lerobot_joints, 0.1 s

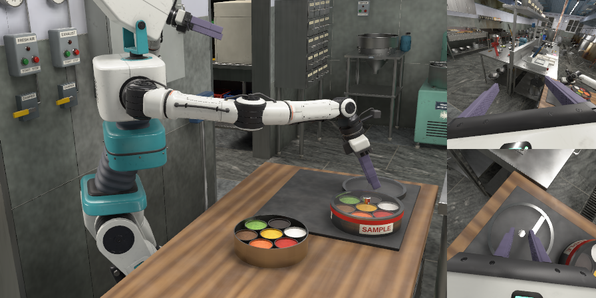R joints 84 34 -87 43 -105 65 28, 718 -396 42, 39 -11 -91, -27 -96 0, 39. L joints 81 65 -14 134 -94 91 58, 415 231 454, 87 -34 -35, -26 -93 27, 128. Torso joints 349. Base. Camera -122 -1672 637, 26 91 -31, 96 -28 -3
{"right_j1.pos": 84.2, "right_j2.pos": 33.6, "right_j3.pos": -86.6, "right_j4.pos": 43.1, "right_j5.pos": -104.6, "right_j6.pos": 65.0, "right_j7.pos": 27.9, "right_grip.pos": 30, "left_j1.pos": 80.7, "left_j2.pos": 65.4, "left_j3.pos": -14.1, "left_j4.pos": 134.4, "left_j5.pos": -94.4, "left_j6.pos": 91.2, "left_j7.pos": 58.3, "left_grip.pos": 100, "t1.pos": 349.0, "forward.pos": 0.0, "left.pos": 0.0, "turn_left.pos": 0.0}

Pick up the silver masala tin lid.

{"right_j1.pos": 84.2, "right_j2.pos": 33.6, "right_j3.pos": -86.6, "right_j4.pos": 43.0, "right_j5.pos": -104.6, "right_j6.pos": 65.0, "right_j7.pos": 27.9, "right_grip.pos": 9, "left_j1.pos": 80.8, "left_j2.pos": 65.4, "left_j3.pos": -14.2, "left_j4.pos": 134.4, "left_j5.pos": -94.4, "left_j6.pos": 91.2, "left_j7.pos": 58.3, "left_grip.pos": 100, "t1.pos": 349.0, "forward.pos": 0.0, "left.pos": 0.0, "turn_left.pos": 0.0}
